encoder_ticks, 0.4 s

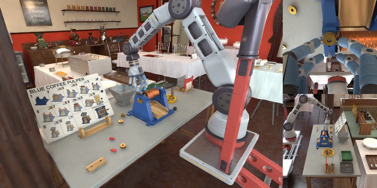R joints -5 28 98 2 69 94, 793 51 191, -26 0 -97, 0 -100 0, 33, tips 18 -25 147, 18 24 147, -18 21 146, -18 -21 146. Torso joints 369. Base. Camera 107 699 550, 67 -64 -38, -70 -71 -3
1989,2371,3161,2066,2831,3120,33,18,-25,147,18,24,147,-18,21,146,-18,-21,146,369,0,0,2048

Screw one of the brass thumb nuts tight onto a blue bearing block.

1938,2349,3198,1909,2768,2600,32,18,-24,146,18,24,146,-18,24,147,-18,-23,146,369,0,0,2048
